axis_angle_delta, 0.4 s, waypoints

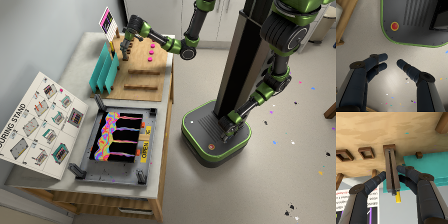R 470 -508 905, 44 -24 -87, 56 82 5, 19, tips 0 -18 145, 12 18 147, -12 18 146. L 147 223 532, 5 0 -100, -100 0 -5, 20, tips 0 19 145, 12 -18 146, -12 -18 146. Base. Camera 779 592 1748, -28 -50 -82, -86 51 -2

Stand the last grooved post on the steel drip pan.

right position: 0.5 4.0 3.9; rotation: 0.01 0.01 1.00 7.8; gripper: 0.2; thumb: 0.0 3.1 -1.8; index: 0.0 -2.8 -1.3; middle: 0.0 -2.6 -1.2
left position: 0.0 0.0 0.0; gripper: 2.0; thumb: 0.0 0.0 0.1; index: 0.0 0.0 0.1; middle: 0.0 0.0 0.1
base: 0.0 0.0 0.0
